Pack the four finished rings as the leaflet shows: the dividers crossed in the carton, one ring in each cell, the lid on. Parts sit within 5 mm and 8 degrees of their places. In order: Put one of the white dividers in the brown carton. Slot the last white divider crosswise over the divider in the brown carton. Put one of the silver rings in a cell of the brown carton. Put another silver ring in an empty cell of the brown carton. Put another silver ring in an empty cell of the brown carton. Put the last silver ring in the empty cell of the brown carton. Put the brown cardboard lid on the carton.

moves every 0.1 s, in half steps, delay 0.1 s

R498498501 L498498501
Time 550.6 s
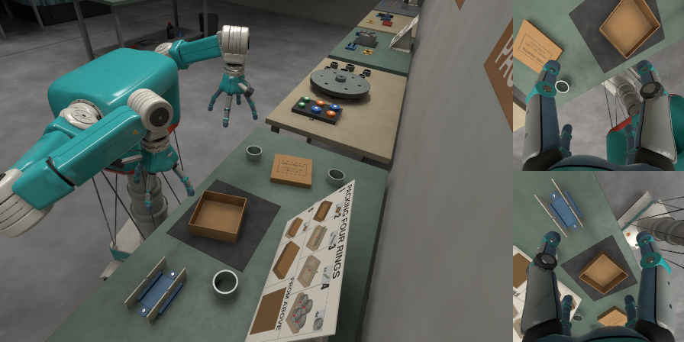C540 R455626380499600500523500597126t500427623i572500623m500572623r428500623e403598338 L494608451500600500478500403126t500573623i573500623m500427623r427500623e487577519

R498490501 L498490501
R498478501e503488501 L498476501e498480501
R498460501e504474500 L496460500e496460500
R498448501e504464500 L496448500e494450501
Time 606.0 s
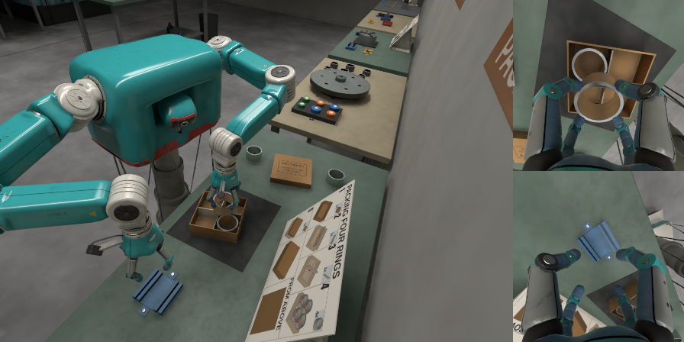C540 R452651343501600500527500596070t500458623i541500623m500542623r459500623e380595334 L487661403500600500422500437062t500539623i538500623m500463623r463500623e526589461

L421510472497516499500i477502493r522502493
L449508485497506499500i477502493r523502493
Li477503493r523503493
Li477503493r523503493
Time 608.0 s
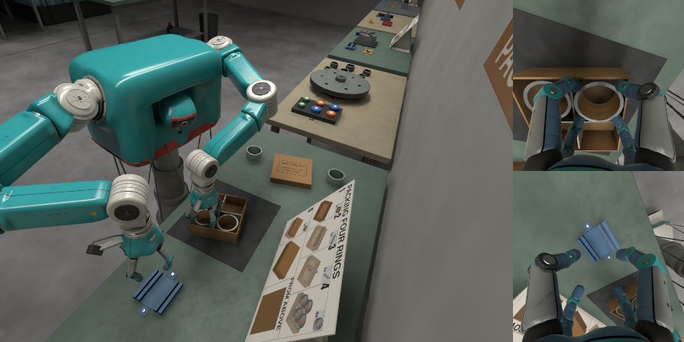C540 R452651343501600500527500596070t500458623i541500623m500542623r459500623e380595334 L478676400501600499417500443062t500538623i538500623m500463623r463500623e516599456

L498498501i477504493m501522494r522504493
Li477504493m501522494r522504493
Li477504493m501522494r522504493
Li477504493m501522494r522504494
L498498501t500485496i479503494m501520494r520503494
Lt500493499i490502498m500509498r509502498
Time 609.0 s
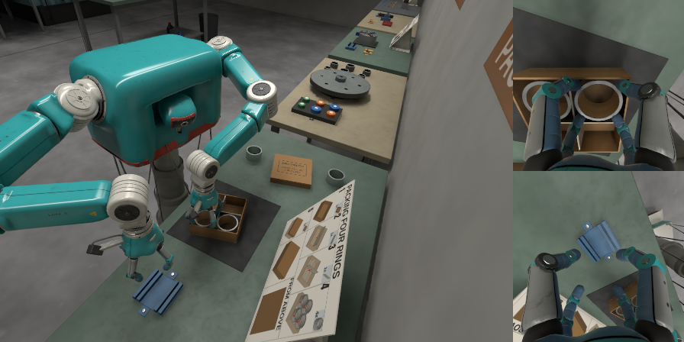C540 R452651343501600500527500596070t500458623i541500623m500542623r459500623e380595334 L478674400501600499417500444065t500540623i539500623m500461623r461500623e517598456

L535438520t500506500i506500500m500493500r493500500
L561446533t500507500i508500500m500491500r492500500
L582468542m500493500r493500500
L590488549502496499500
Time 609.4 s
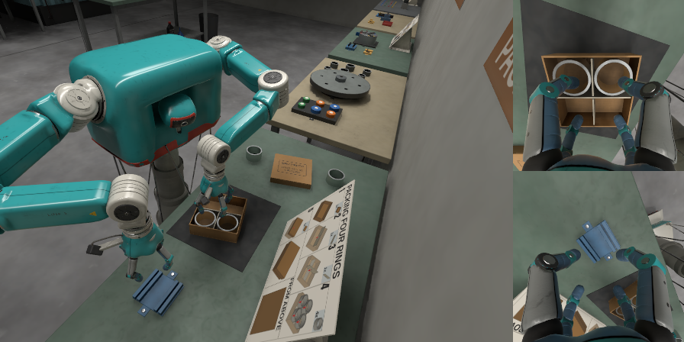C540 R452651343501600500527500596070t500458623i541500623m500542623r459500623e380595334 L490665406501600499418500443078t500546623i546500623m500454623r455500623e529590464

L593496550502490499500
L593496550500486500500
L594498552500482500500e554484566
L595498551500478500500e550486568
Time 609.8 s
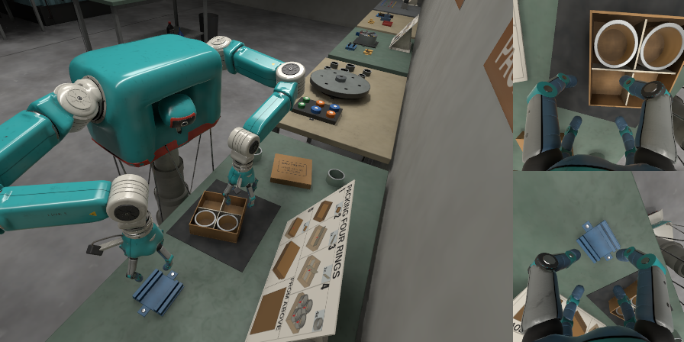C540 R452651343501600500527500596070t500458623i541500623m500542623r459500623e380594334 L510665417501600499423500436080t500547623i547500623m500453623r453500623e542588478

Re500502500 L595496549500478500500
L593496550503478501500
L595492549500478500500
L592502553500478500500
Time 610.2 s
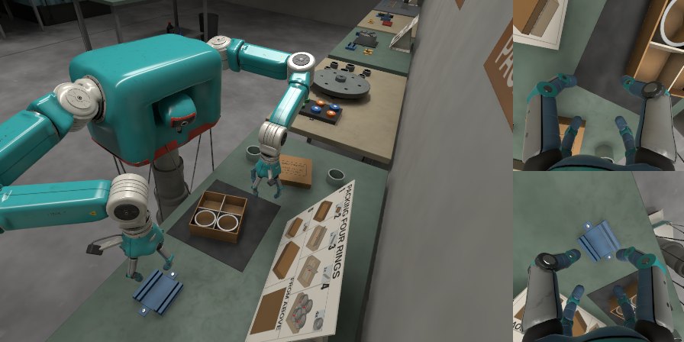C540 R452651343501600500527500596070t500458623i541500623m500542623r459500623e380595334 L530664428500600500435500424080t500547623i547500623m500453623r453500623e550586493

L595498549500478500500
L595496549500478500500
L593496550500480500500
L594496552500480500500
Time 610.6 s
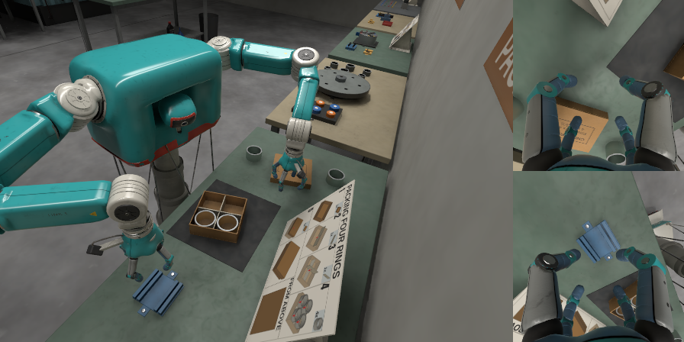C540 R452651343501600500527500596070t500458623i541500623m500542623r459500623e380595334 L551664439500600499448499414080t500547623i547500623m500453623r453500623e554586507

L593496550502478499500
L593496550502478499500
R498496501 L593498550500478500500
L593496550500478500500
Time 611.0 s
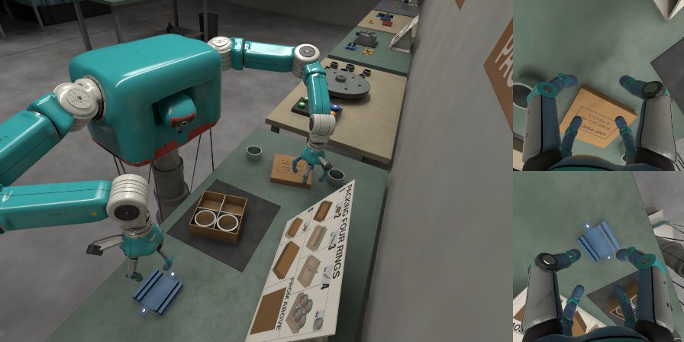C540 R452651343501600500527500596070t500458623i541500623m500542623r459500623e380595334 L571665450500600500463500407080t500547623i547500623m500453623r453500623e556586516

L593496550500478500500
L593496550500480500500
L593496550500480500500
L586498547500484500500
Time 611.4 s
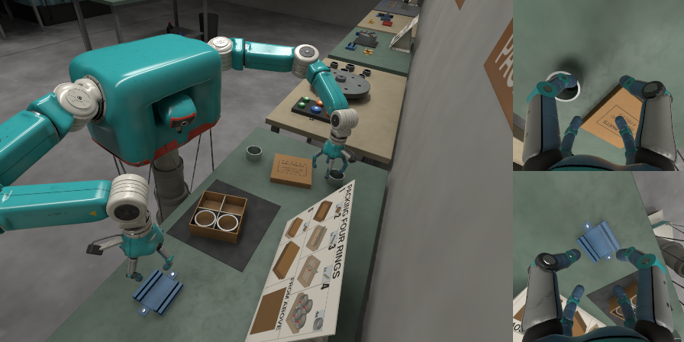C540 R452651343501600500527500596070t500458623i541500623m500542623r459500623e380595334 L591665461499600500478500402080t500547623i547500623m500453623r453500623e556589520

L576498541
L549496528
L521496514501498497500
hold
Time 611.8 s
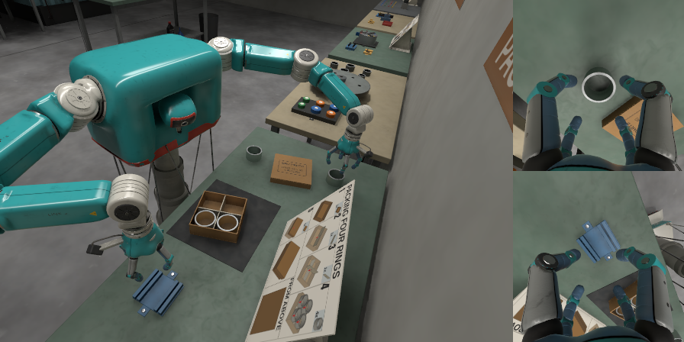C540 R452651343501600500527500596070t500458623i541500623m500542623r459500623e380595334 L602665467500600500482500402080t500547623i547500623m500453623r453500623e556591519

hold
hold
hold
L495516503
L490536503
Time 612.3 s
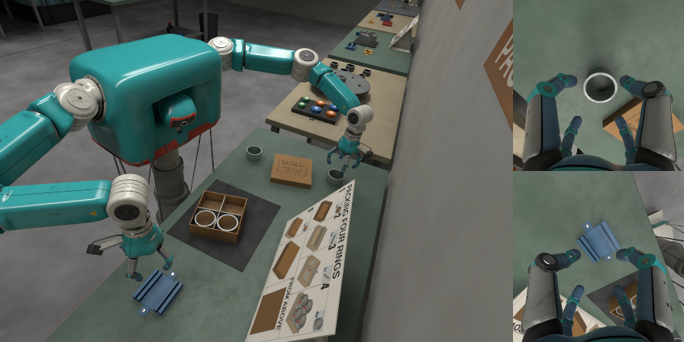C540 R452651343501600500527500596070t500458623i541500623m500542623r459500623e380595334 L602665467500600500482500402080t500547623i547500623m500453623r453500623e556592519

L490550503
L495550503
L496540502
L498526501
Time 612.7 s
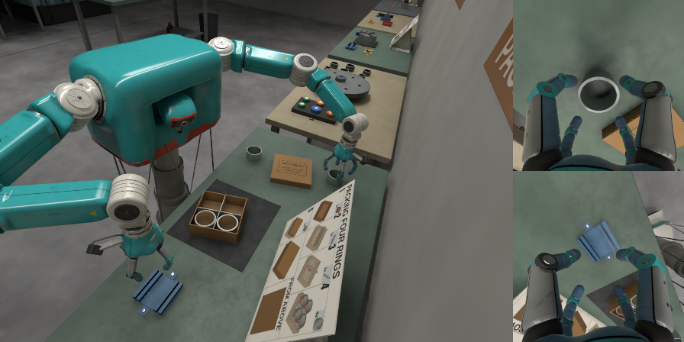C540 R452651343501600500527500596070t500458623i541500623m500542623r459500623e380595334 L601676467500600500482500402080t500547623i547500623m500453623r453500623e556598518

L498512501
hold
hold
Lt500496500i496500500m500504500r504500500
Lt500489500i488500500m500511500r511500500
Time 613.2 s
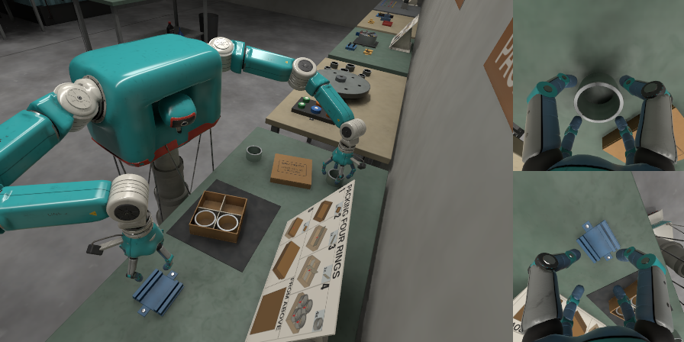C540 R452651343501600500527500596070t500458623i541500623m500542623r459500623e380595334 L601679467500600500482500402080t500547623i547500623m500453623r453500623e555599517

Lt500492499i489500499m500511499r511500499
Lt500498500i498500500m500502500r502500500
Lt500498500i497500500m500503500r503500500
Lt500486497i482500496m500518496r518500496
Lt500476493i467500489m500533489r533500489
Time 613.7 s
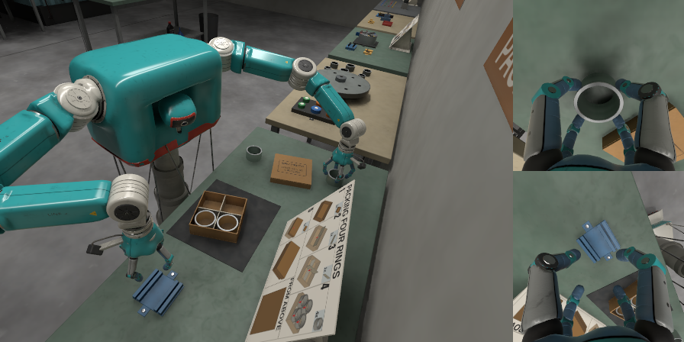C540 R452651343501600500527500596070t500458623i541500623m500542623r459500623e380595334 L601679467500600500482500402065t500540623i539500623m500461623r461500623e555599517

Lt500472489i462500483m500538483r538500483
Lt500476492i466500486m500534486r534500486
Lt500479493i470500489m500530489r530500489
Lt500481495i473500491m500527491r527500491
Lt500483495i475500492m500525492r525500492
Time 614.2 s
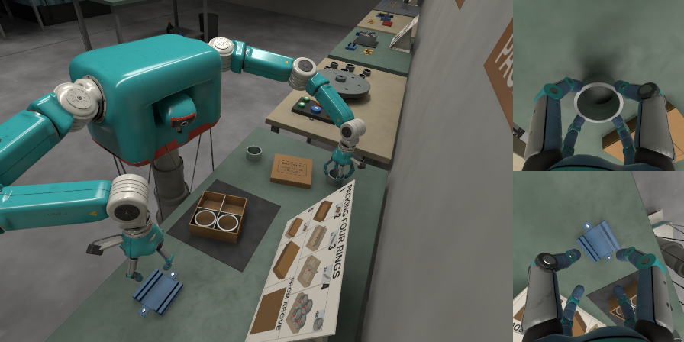C540 R452651343501600500527500596070t500458623i541500623m500542623r459500623e380595334 L601679467500600500482500402062t500538623i537500623m500463623r463500623e555599517

Lt500484496i476500493m500524493r524500493
L498490501i477500493m500523493r523500493
L498468501t500485496i478500493m500522493r522500493
L497440499
L486414494500498500500i478500494r522500494
L467406486500494500500
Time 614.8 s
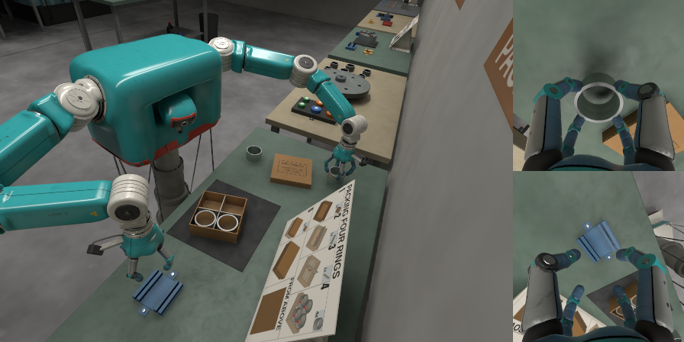C540 R452651343500600500527500596070t500458623i541500623m500542623r459500623e380595334 L601671467500600500482500402062t500538623i538500623m500463623r462500623e556593520

L442428472500488500500e501448515
Re502498499 L419458459500482500500e500460504
L409482454500478500500e499476494
L405492454499478503500e498482488
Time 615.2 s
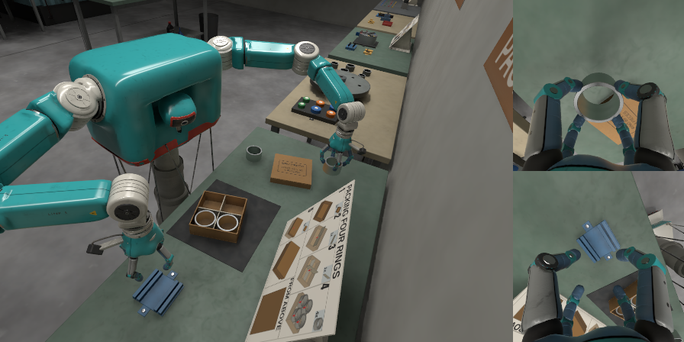C540 R452651343500600500527500596070t500458623i541500623m500542623r459500623e380594334 L587660460501600500492500400062t500538623i538500623m500463623r462500623e556585522

L404490452498478501500e498484476
L403494455500476500500
L404492452500476500500
L406494453501478502500
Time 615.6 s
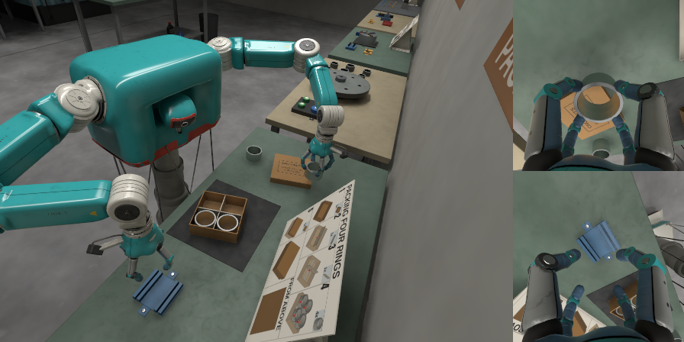C540 R452651343501600500527500596070t500458623i541500623m500542623r459500623e380594334 L567659450501600500510500400062t500538623i538500623m500463623r462500623e556582516

L404494452499478503500
L405494454498478501500
L405494454500478500500
L405494454500476500500
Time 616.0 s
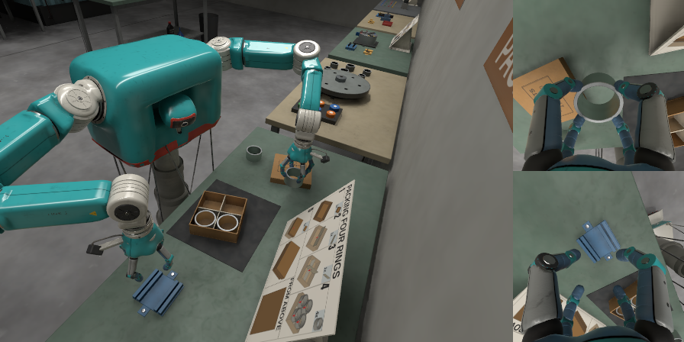C540 R452651343501600500527500596070t500458623i541500623m500542623r459500623e380594334 L547659439500600500526500403062t500538623i538500623m500463623r462500623e554581505

L404494452500476500500
L405494454500478500500
L405492454500478500500e469494430
L405494454500478500500
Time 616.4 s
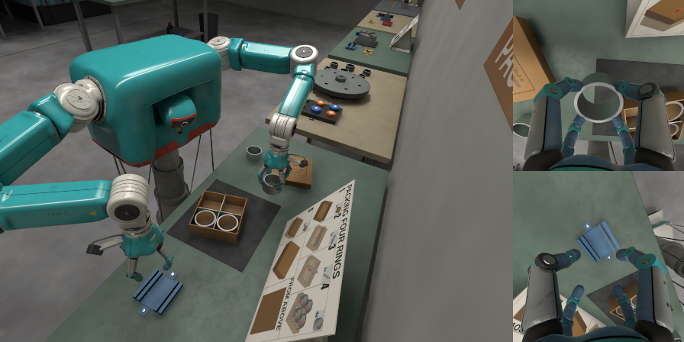C540 R452651343501600500527500596070t500458623i541500623m500542623r459500623e380595334 L527659429500600500541500409062t500538623i538500623m500463623r462500623e549581491

L405498454500478500500
L407500454498478501500
L416506459498484501500
L430510467500492500500
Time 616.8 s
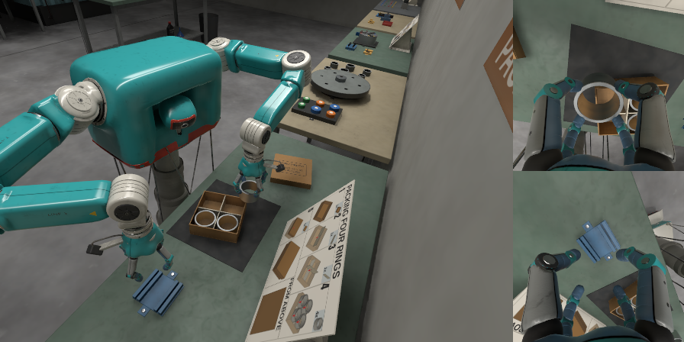C540 R452651343501600500527500596070t500458623i541500623m500542623r459500623e380595334 L507660418500600500556500417062t500538623i538500623m500463623r462500623e540583476

L460506481
L486498494
hold
hold
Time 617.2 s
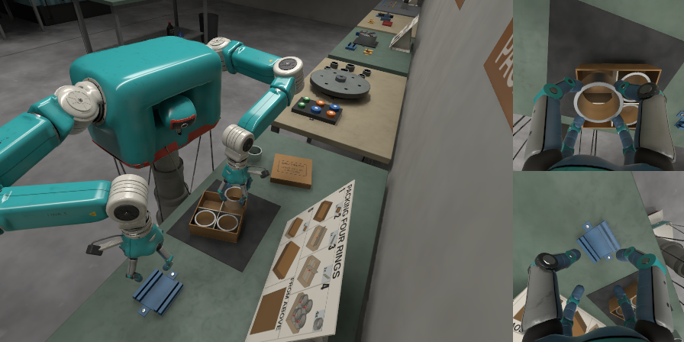C540 R452651343501600500527500596070t500458623i541500623m500542623r459500623e380595334 L500662414500600500557500418062t500538623i538500623m500463623r462500623e537584472

hold
hold
L496500505
L492506506
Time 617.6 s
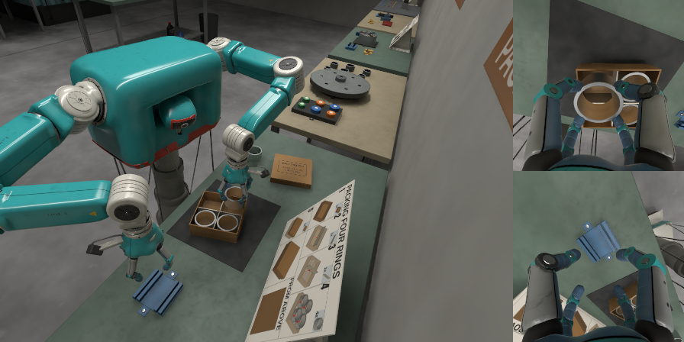C540 R452651343501600500527500596070t500458623i541500623m500542623r459500623e380595334 L500662415500600500557500418062t500538623i538500623m500463623r462500623e537584472

L493508504499502498500
L496506502
L498512501500500500500
L499520503
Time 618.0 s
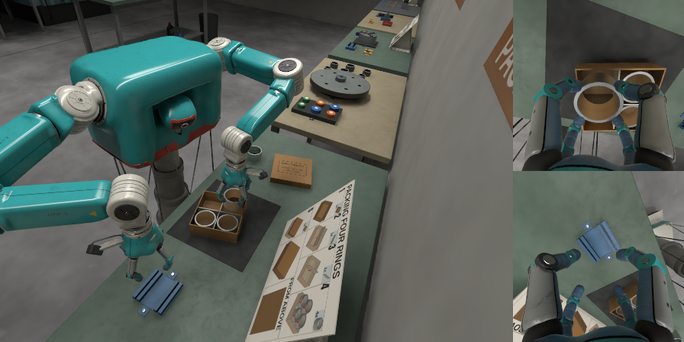C540 R452651343501600500527500596070t500458623i541500623m500542623r459500623e380595334 L500665415501600500557499418062t500538623i538500623m500463623r462500623e536586471

L499526503
L498526501
L498524501
L498522501
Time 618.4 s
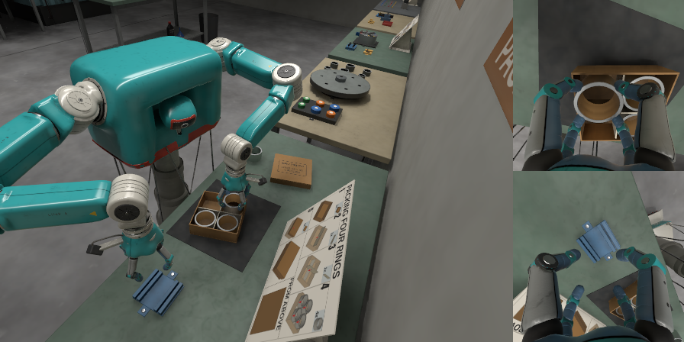C540 R452651343501600500527500596070t500458623i541500623m500542623r459500623e380595334 L500672415500600500557500418062t500538623i538500623m500463623r462500623e536590471

L498516501
L498512501
L498506501
L498502501
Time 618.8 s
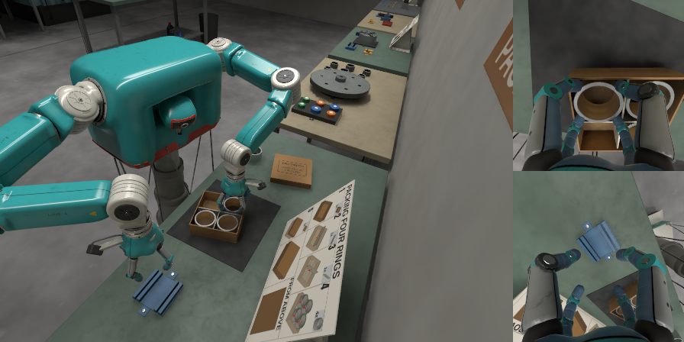C540 R452651343501600500527500596070t500458623i541500623m500542623r459500623e380595334 L500676415500600500557500418062t500538623i538500623m500463623r462500623e535593470

hold
L501496502
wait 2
L499498503t500492499i489500498m500511498r511500498
Lt500501500i500500501m500501500r501500500
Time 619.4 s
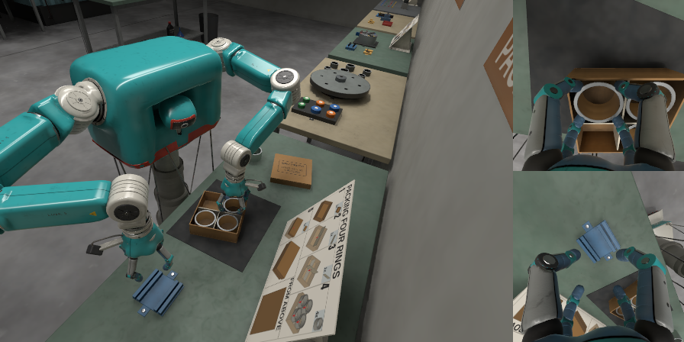C540 R452651343501600500527500596070t500458623i541500623m500542623r459500623e380595334 L500676415500600500557500418062t500538623i538500623m500463623r462500623e535593470

L499492503t500501500i501500500m500499500r499500500
L502480504
L502460504
L499438503i501500500m500499500
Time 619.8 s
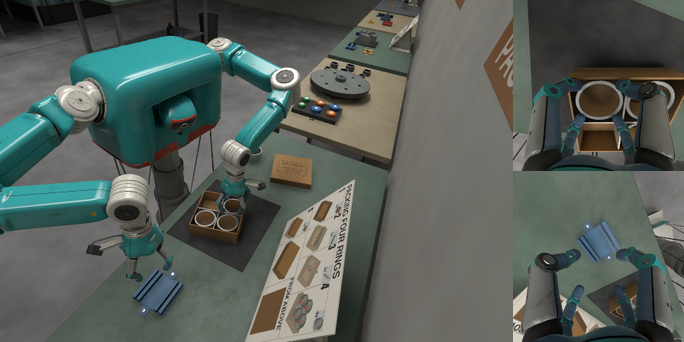C540 R452651343501600500527500596070t500458623i541500623m500542623r459500623e380595334 L500674415501600500557499418065t500539623i538500623m500462623r461500623e536590471

L498428501t500508500i509500500m500491500r492500500
L498426501
L498444501501500502500
L498472501
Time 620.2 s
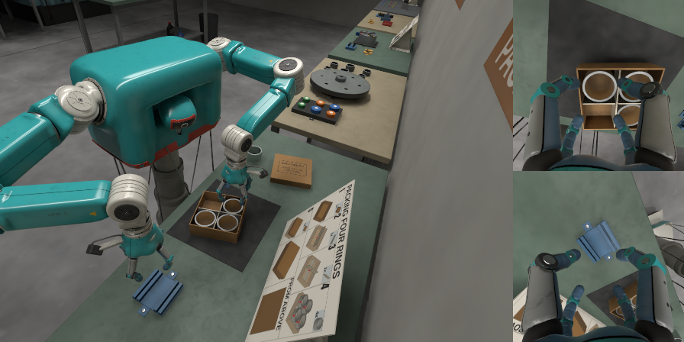C540 R452651343501600500527500596070t500458623i541500623m500542623r459500623e380595334 L500660415500600499557499418078t500546623i545500623m500455623r455500623e537582473

hold
hold
L498496501 B500500501
B500500510
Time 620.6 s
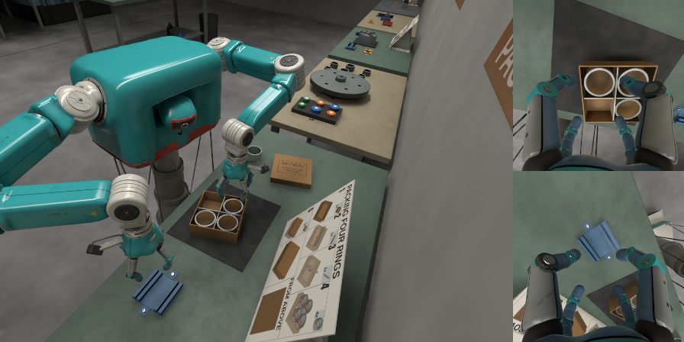C540 R452651343501600500527500596070t500458623i541500623m500542623r459500623e380595334 L500658415500600500557500418081t500547623i547500623m500453623r453500623e537582473

B500500527
R501496502 B500500546
L501498502 B500502557
R503498501 B500503559
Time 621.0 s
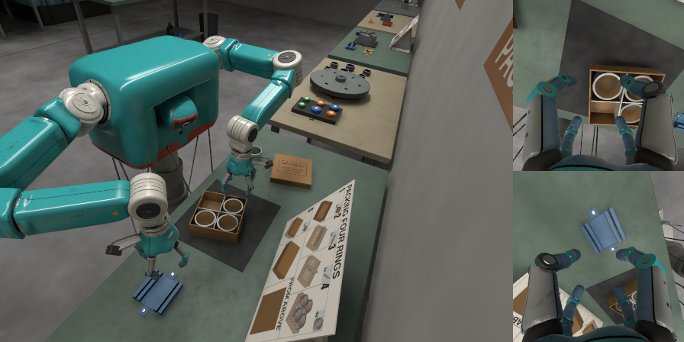C540 R466651345501600500516500599070t500458623i541500623m500542623r459500623e396595329 L505658423500600500566500425081t500547623i547500623m500453623r453500623e536582484

B500505553
B500507540
B500509520
hold
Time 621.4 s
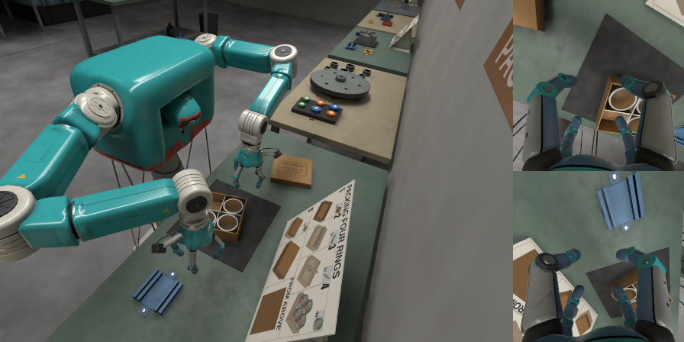C540 R481651349500600500504500600070t500458623i541500623m500542623r459500623e412595325 L511658431500600500574500433081t500547623i547500623m500453623r453500623e534582495

R493496499 L496496500
hold
hold
hold
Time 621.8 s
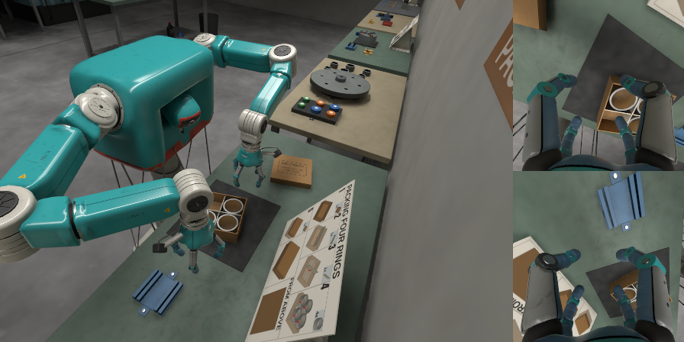C540 R480651349501600500504500600070t500458623i541500623m500542623r459500623e412595325 L510658431500600500574500433081t500547623i547500623m500453623r453500623e533582495

hold
hold
R488490474 L503500530500492500500 B500500500
R482486453 L506502562500482500500
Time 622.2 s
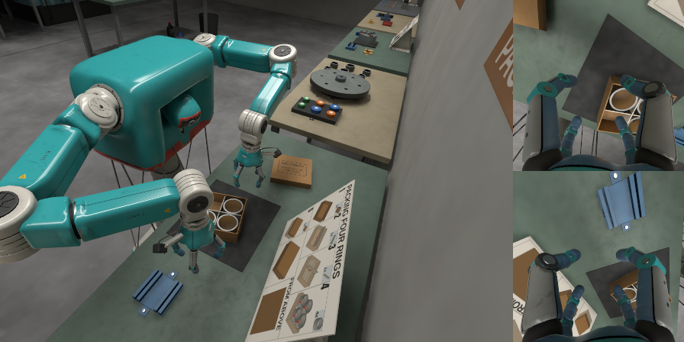C540 R479651347500600500504500600070t500458623i541500623m500542623r459500623e410594325 L510659433500600500575500434081t500547623i547500623m500453623r453500623e534582497

R484486466 L510504586500476500500
L509504593500474500500
L510506595500472500500
L512506598502472499500
